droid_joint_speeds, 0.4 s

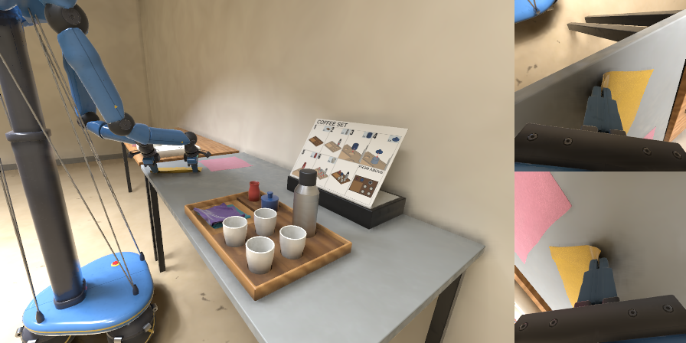R joints -14 13 66 25 -61 -147, 542 -18 827, 24 43 -87, -41 -77 -49, 2. L joints -46 -6 89 -29 -92 19, 348 89 826, 25 43 -87, 41 76 50, 2. Torso joints 798. Base. Camera 106 -1315 1233, 53 80 -30, 84 -55 2

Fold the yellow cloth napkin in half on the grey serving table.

[0.00, 0.00, 0.00, 0.00, 0.00, 0.00, 0.77, 0.00, 0.00, 0.00, 0.00, 0.00, 0.00, 0.77, 0.000, 0.000, 0.000, 0.000]
